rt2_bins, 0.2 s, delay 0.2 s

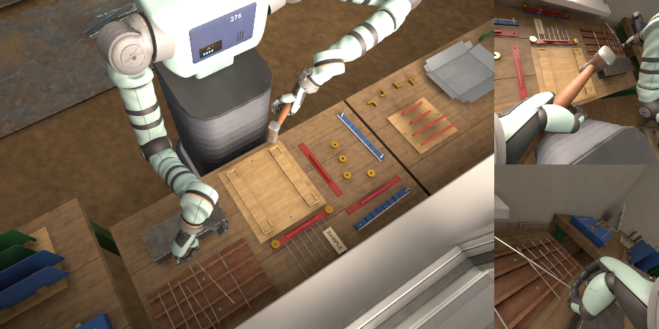R 495 -345 94, 20 3 -98, 19 -98 1, 0, tips 14 33 90, 16 43 92, 5 38 53. L 257 57 203, -62 -71 -34, -60 15 78, 0, tips 29 -55 85, 18 -36 54, 5 -34 54. Base. Camera 709 -296 1001, -37 22 -90, 52 85 0

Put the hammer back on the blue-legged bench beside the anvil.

0 133 130 114 128 128 115 255 128 128 128 128 128 128 128 128 128 128 128 128 128 128 128 255 128 128 128 128 128 128 128 128 128 128 128 128
